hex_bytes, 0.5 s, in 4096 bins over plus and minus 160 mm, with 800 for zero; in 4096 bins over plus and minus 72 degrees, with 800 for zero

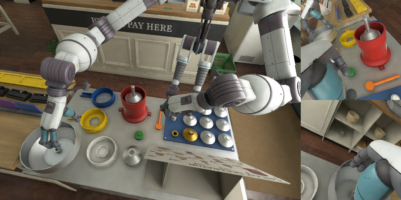R -326 555 284, 0 100 0, -34 0 -94, 107, tips 21 -6 153, 30 121 154, 6 121 155. L 126 529 362, 1 99 17, 100 -1 -4, 18, tips 24 -31 133, 25 -85 136, 9 -54 93. Camera 712, 2 77 64, 100 -3 0

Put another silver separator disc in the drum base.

8018018008008008001AD8008008008008008008008008009AEC02B4F813801801D8C800800800800800800800800800
